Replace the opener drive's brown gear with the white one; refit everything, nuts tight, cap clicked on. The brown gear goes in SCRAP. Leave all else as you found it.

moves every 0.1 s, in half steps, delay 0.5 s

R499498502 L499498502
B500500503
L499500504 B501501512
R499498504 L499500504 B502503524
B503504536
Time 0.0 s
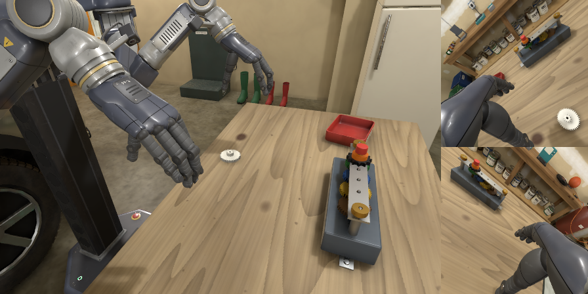C532 R474558332500600500592500460096t515488623i521606624m504606625r487607622l472604602e391552316 L513561417500600500408500540096t515512623i521394624m504394625r487393622l472396602e434558415

B504505547
B505506556
B506508563
B506508569
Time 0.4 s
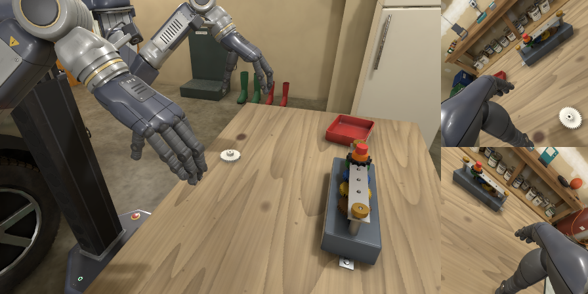C532 R476558334500600501592500462096t515488623i521606624m504606625r487607622l472604602e393552317 L513561421500600500408500538096t515512623i521394624m504394625r487393622l472396602e434558416

B506508574
B507509577
B507509577
B506509576
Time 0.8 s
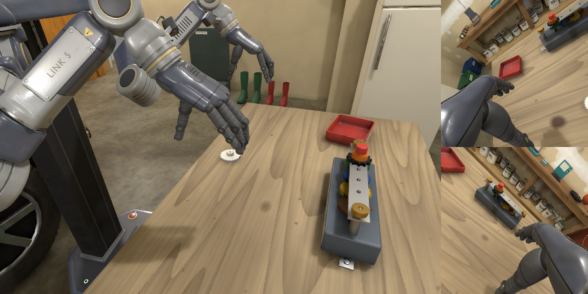C532 R494558352500600500597500476096t515488623i521606624m504606625r487607622l472604602e412552321 L518561443500600500403500524096t515512623i521394624m504394625r487393622l472396602e440558426

B506508572
B506508567
B505507560
B504506551
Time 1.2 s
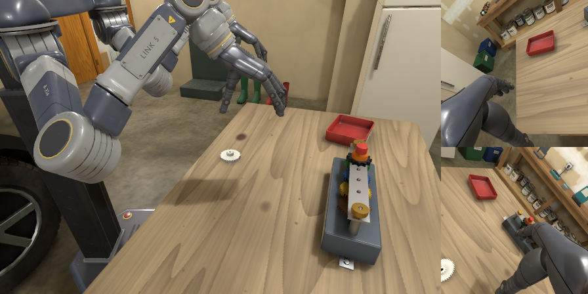C532 R515558384500600500600500499096t515488623i521606624m504606625r487607622l472604602e442552335 L518561478500600500400500501096t515512623i521394624m504394625r487393622l472396602e446558443

B504504541
B503503530
B501502518
B500501507
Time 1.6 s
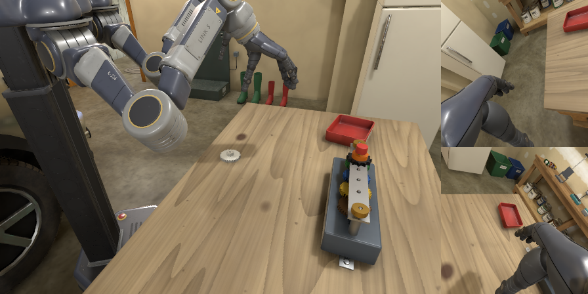C532 R528558417500600500598500520096t515488623i521606624m504606625r487607622l472604602e467552354 L510561510500600500402500480096t515512623i521394624m504394625r487393622l472396602e447558460

hold
hold
hold
hold
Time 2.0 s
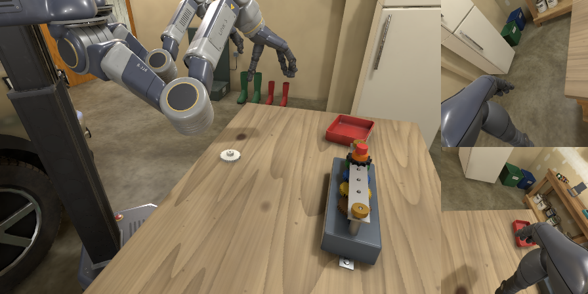C532 R532558436500600500595500531096t515488623i521606624m504606625r487607622l472604602e480552368 L504561526500600500405500469096t515512623i521394624m504394625r487393622l472396602e447558471

hold
hold
hold
hold
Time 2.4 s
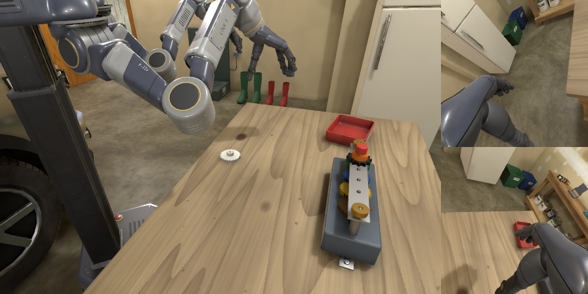C532 R531558437500600500595500531096t515488623i521606624m504606625r487607622l472604602e481552370 L503561526500600500405500468096t515512623i521394624m504394625r487393622l472396602e446558472

Ri499500500m500491500r500498500
Ri497500500m500470494r500475500l501490505
Ri495500500m501447474r501445484l504460505
Ri495500500m502449453r502440459l507438484
Rm502469457r502461446l506447457
Rm501490474r502486464l503474456
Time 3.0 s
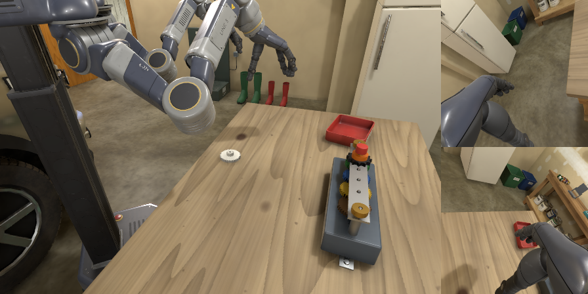C532 R531558437500600500595500531096t515488623i521606624m504606625r487607622l472604602e481552370 L503561526500600500405500468096t515512623i521394624m504394625r487393622l472396602e446558472

Rl500497472
Rr500500498l500500492
Rr500500496l501501496
hold
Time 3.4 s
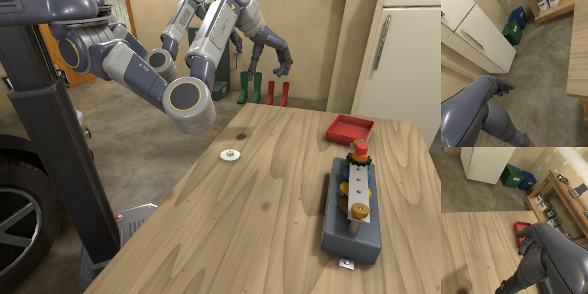C532 R532558437500600500595500531077t515488623i517605624m505554601r488554606l476564607e481552370 L503561526500600500405500468096t515512623i521394624m504394625r487393622l472396602e446558472

Rr500500498
Rr500500499l500500499
hold
hold
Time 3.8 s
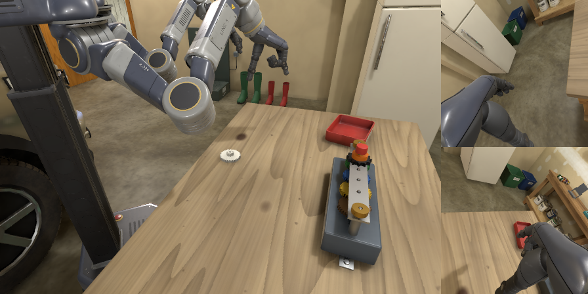C532 R532558437500600500595500531072t515488623i515605624m506544575r490540570l478539562e481552370 L503561526500600500405500468096t515512623i521394624m504394625r487393622l472396602e446558472

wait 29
R498484499
R501470493t500504501i500491502
R511460469500504500500t500512502i500483502
R522458445500508500500t500511501i500484501
R532468424500510500500t500513500i500489500
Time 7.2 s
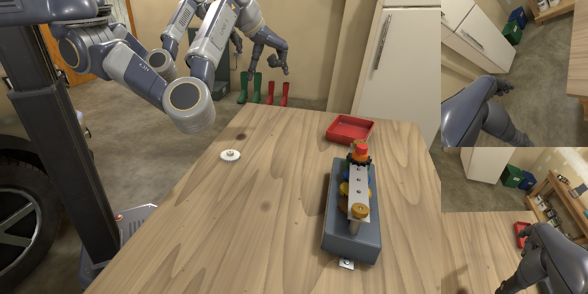C532 R532558437500600500595500531072t515488623i515605624m506544575r490540566l479539560e481552370 L503561526500600500405500468096t515512623i521394624m504394625r487393622l472396602e446558472

R536482412498512499500t500510500i500489500e478490465
R539488407500512497500t500511500i500488500e475492465
R538488408500512497500t500512500i500489500e477492469
R538488411500512500500t500511500
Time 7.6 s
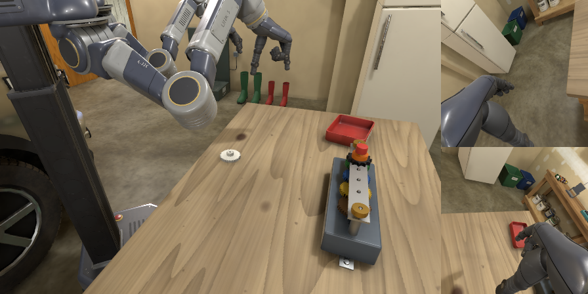C532 R534552432500600500596500529058t515495625i515593626m506544575r490540566l479539560e482549369 L503561527500600500405500468096t515512623i521394624m504394625r487393622l472396602e446558472

R539488409498512499500t500510500i500495500
R538488408500512497500t500505500i500498500
R538488408500514497500t500511498i501485497m500500498r500501499l500500499
R538486408498514499500t500501500i500497500m500500499l501500500e493476486
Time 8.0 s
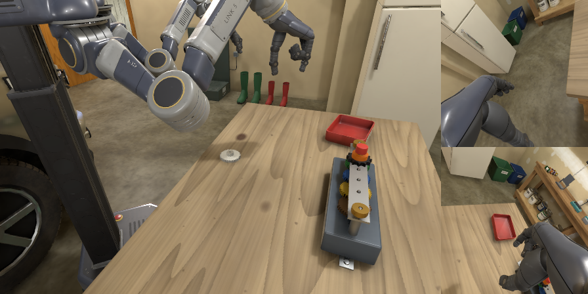C532 R542548413500600500598500521038t515508625i515579626m506544575r490540566l479539560e477546362 L503561526500600500405500468096t515512623i521394624m504394625r487393622l472396602e446558472

R539486409498512499500t500509498i500491498l501500500
R538488408498512499500t502524493i503480493m500500498r500500498l500500498
R536490412500512497500t500500501i499504501m500500501r500500501l500500501
R534502418500512497500l500500501
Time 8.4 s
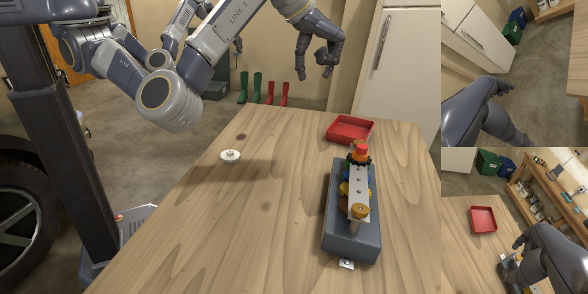C532 R551546392501600501599499512024t515519625i515573626m506544575r490540566l479539560e474544358 L503561527500600500405500468096t515512623i521394624m504394625r487393622l472396602e446558472

R529516430498510499500
R517528459498506499500
R505528485t500498500e491512495
R497518497e494508495
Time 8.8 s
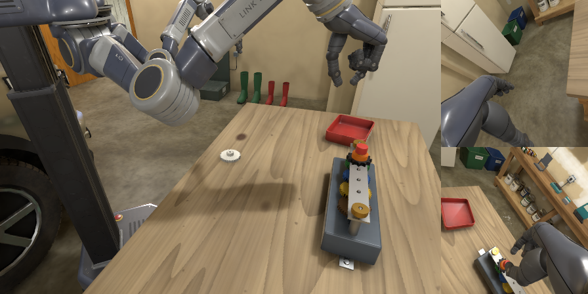C532 R560544372501600500600499503000t516536621i517555621m506543572r490541565l479539558e473539356 L503561526500600500405500468096t515512623i521394624m504394625r487393622l472396602e447558472

hold
hold
hold
R497498503
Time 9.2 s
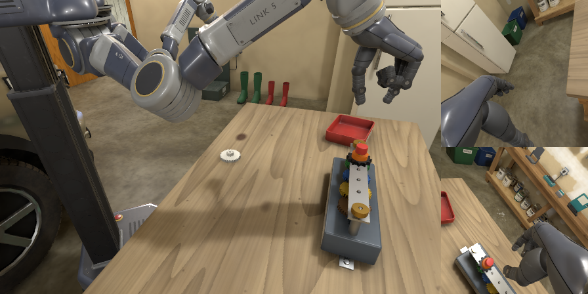C532 R566548360501600500600499497019t515524625i515571626m506543574r490541566l479539560e474538356 L503561526500600500405500468096t515512623i521394624m504394625r487393622l472396602e447558472

hold
hold
R495496503
hold
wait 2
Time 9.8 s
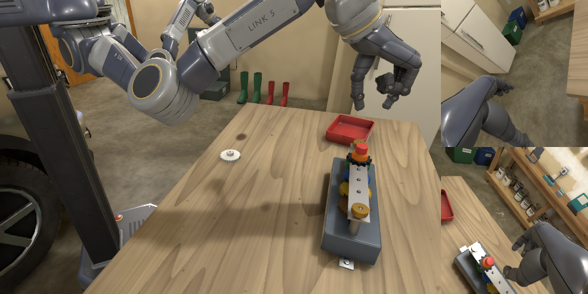C532 R566550359502600500600498497019t515523625i515571626m506543574r490541566l479539560e473539355 L503561526500600500405500468096t515512623i521394624m504394625r487393622l472396602e447558472

R497508503
R499522504
R502544507
R502560510
R504568511
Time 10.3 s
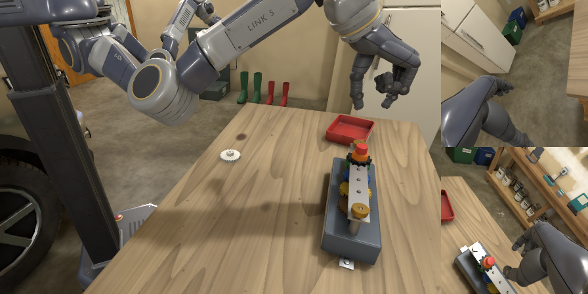C532 R566549360502600500600498497019t515523625i515571626m506543574r490541566l479539560e472539355 L503561526500600500405500468096t515512623i521394624m504394625r487393622l472396602e447558472

R503566508
R502558507
R499546504
R496532502e494514500
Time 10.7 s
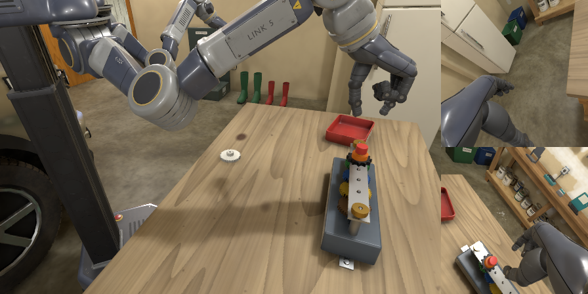C532 R566555360502600500600498497019t515523625i515571626m506543574r490541566l479539560e472542355 L503561526500600500405500468096t515512623i521394624m504394625r487393622l472396602e447558472

R496518502
hold
R499500502
Rt500505500i500494500
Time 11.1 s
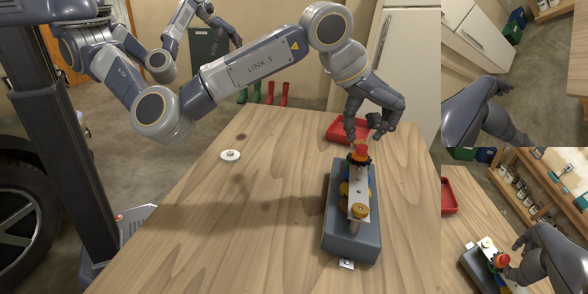C532 R568569362502600500600498497019t515523625i515571626m506543574r490541566l479539560e470551357 L503561526500600500405500468096t515512623i521394624m504394625r487393622l472396602e447558472

Rt500506500i500493500
R496496502t500506500i500493500
Rt500505500i501493500
Rt500505500i500498500
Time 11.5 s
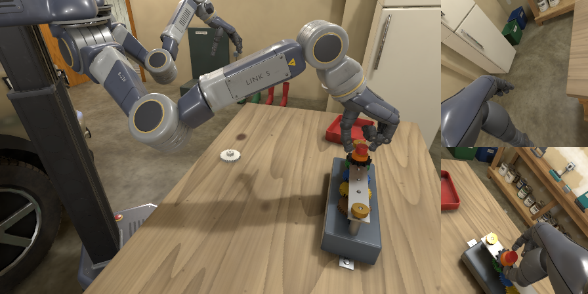C532 R567575362502600500600498497019t515523625i515571626m506543574r490541566l479539560e469554357 L503561526500600500405500468096t515512623i521394624m504394625r487393622l472396602e446558472

Rt500505500i500498499
Rt500505500
Rt501513496i503482495m500500499r500500498l500500499
Rt503525489i506468487m500500497r500500497l500500497
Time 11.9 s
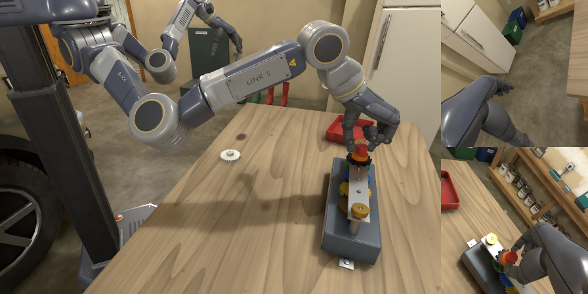C532 R568575362502600500600498497011t515528625i515565626m506543574r490541566l479539560e469554357 L503561526500600500405500468096t515512623i521394624m504394625r487393622l472396602e446558472

Rt504535482i508459479
Rm500500497r500500497l501500497
Rt504535482m500500497r500500497l501501497
Rm500500497
Rm500500497r500500497l500500498
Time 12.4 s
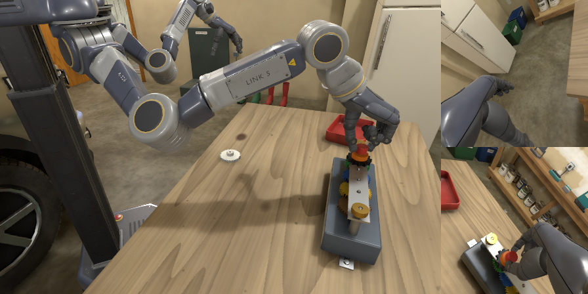C532 R567575362502600500600498497006t515533625i515565626m506544574r490541566l479539560e469554357 L503561526500600500405500468096t515512623i521394624m504394625r487393622l472396602e446558472

Rm500500497r500500497l500500498
hold
R496492502m500500497r500501497l500501498
R496488502
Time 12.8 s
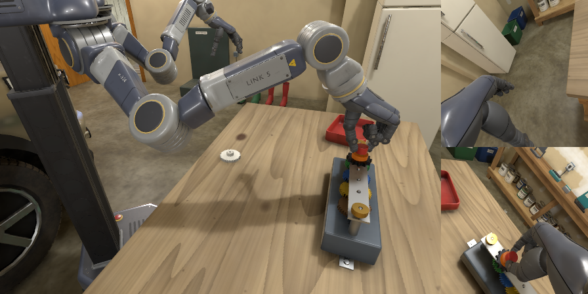C532 R568575362502600500600498497004t515534624i515562626m506544571r490540562l479539556e469554357 L503561526500600500405500468096t515512623i521394624m504394625r487393622l472396602e447558472

R496484502m500500497
R496482502500498500500
R496478502m500501498r499501499l500501499
R496474502
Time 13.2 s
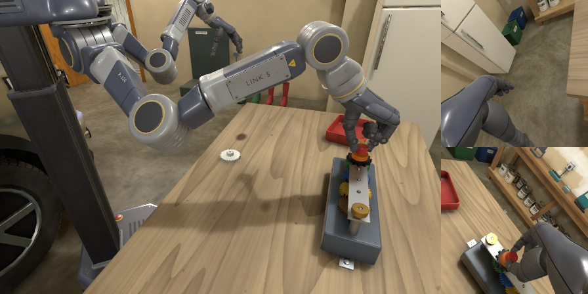C532 R568575362502600500600498497004t515534624i515562626m506544567r490540559l479540553e469554356 L503561526500600500405500468096t515512623i521394624m504394625r487393622l472396602e447558472

R496486502
R499490502
R500488500
R499488502
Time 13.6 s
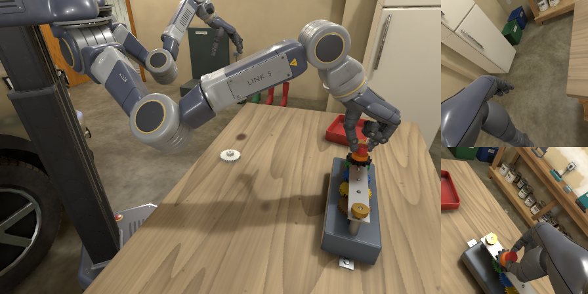C532 R568574362502600500600498497004t515534624i515562626m506544564r490541557l479541552e469554357 L504561526499600500405500468096t515512623i521394624m504394625r487393622l472396602e447558472

R496490502
hold
hold
hold
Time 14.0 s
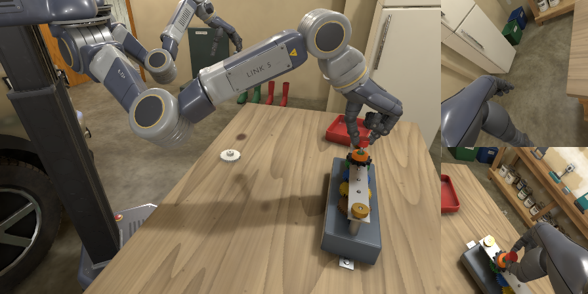C532 R568570362502600500600498498005t515534624i515562626m506545563r490542556l478542551e470552356 L503561526500600500405500468096t515512623i521394624m504394625r487393622l472396602e446558472

hold
hold
R495482503t503529487i506466484r500501499
R485470505500502500500t502525489i505470487
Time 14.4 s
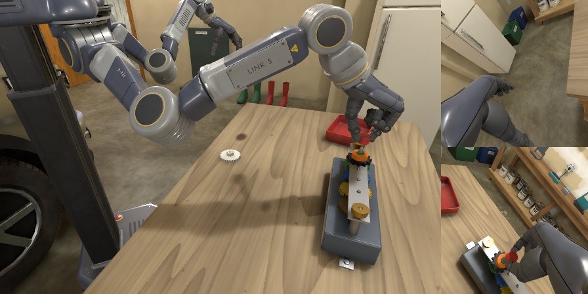C532 R568569362502600500600498498005t515534624i515562626m506545563r490542556l478542551e470551356 L503561526500600500405500468096t515512623i521394624m504394625r487393622l472396602e446558472

R461482514500510500500t502522491i504473489
R435506520500518500500t502521492i503476490
R417532528500520500500t504519493i501478491e445554481
R410546530500522500500t506518494i500479492e438560486
R407554531502522501500t506518494i502480493
R407554531502522501500i502481493
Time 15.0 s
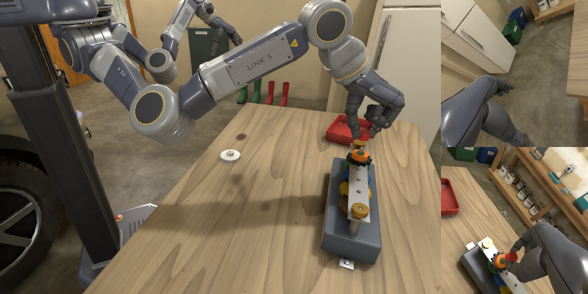C532 R567566363502600500600498497005t515533624i517562626m506545563r490543556l478542551e470550356 L503561526500600500405500468096t515512623i521394624m504394625r487393622l472396602e446558472

R409556532499524502500t503517495
R410558530499524502500i503482494
R422568525500520503500e439560524
R440576520500514503500e440556530
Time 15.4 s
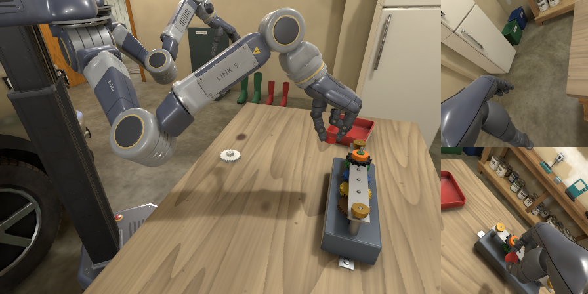C532 R551572368502600499598498482006t514532624i516561626m506545563r490543556l478542551e459561352 L503561526500600500405500468096t515512623i521394624m504394625r487393622l472396602e446558472

R464576514e447548533
R482570508500502500500e457538531
R493550502
R496526502
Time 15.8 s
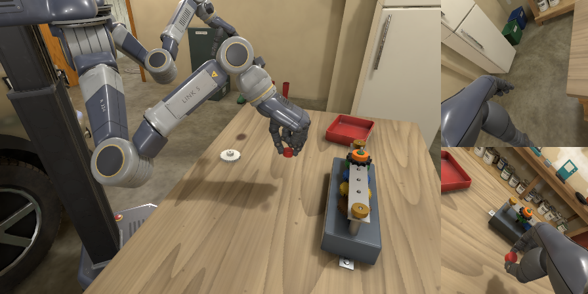C532 R531584374503600499594497465006t516532624i515562626m506545563r490543556l478542551e445576355 L503561527500600500405500468096t515512623i521394624m504394625r487393622l472396602e447558472

R497510500
hold
Rt501516495
R499498502
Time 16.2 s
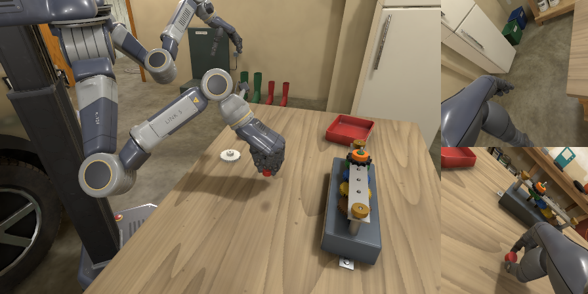C532 R523600377502600499591498459006t516532624i515562626m506545563r490543556l478542551e433586362 L503561526500600500405500468096t515512623i521394624m504394625r487393622l472396602e447558472

Rt500512496i502487496
Rt500504499i501495499
Rt500499500i500501500
Rt501498500i500502500
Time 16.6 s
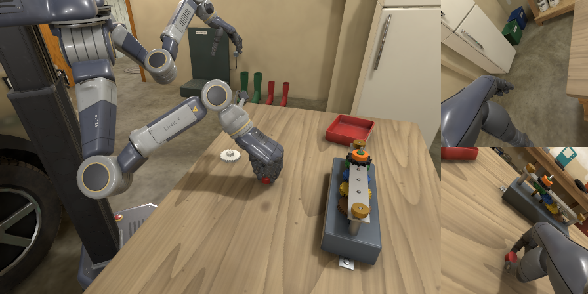C532 R523604377502600499591498459006t516532624i515562626m506545563r490543556l478542551e431588364 L503561527500600500405500468096t515512623i521394624m504394625r487393622l472396602e447558472

Rt500497500i499503500
R497498500t500496500i499504500
Rt500489500i500511499m500499505r500500503l500498504
Rt499489500i500509499m500499504r500499504l500499503
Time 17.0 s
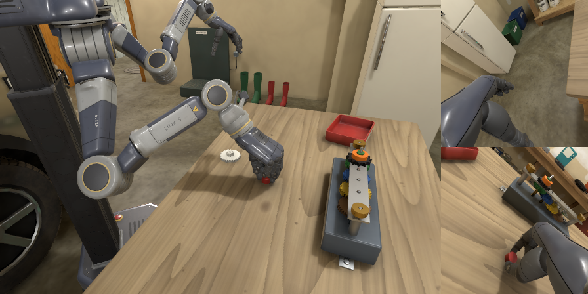C532 R523604377502600499591498459008t516531624i515562626m506545563r490543556l478542551e431588364 L503561526500600500405500468096t515512623i521394624m504394625r487393622l472396602e447558472

Rt499493500i500505500m500499508r500498507l501498506
Rt499499500i500501500m500500506r500499504l501499504
Ri500499500m500500506r500501504l500500503
R499496502m500500502r500500502l500500502
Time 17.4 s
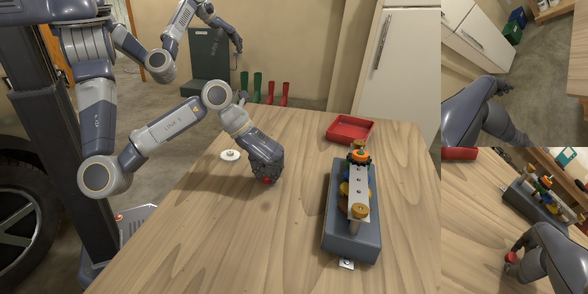C532 R523604377502600499591498459013t516528624i515566626m506545563r490543556l478542551e431588364 L503561526500600500405500468096t515512623i521394624m504394625r487393622l472396602e447558472

R499494502t500501500m500500502r500500502
R497480500
R496466502r500499501l501500501
R497462503m500500501r500499501
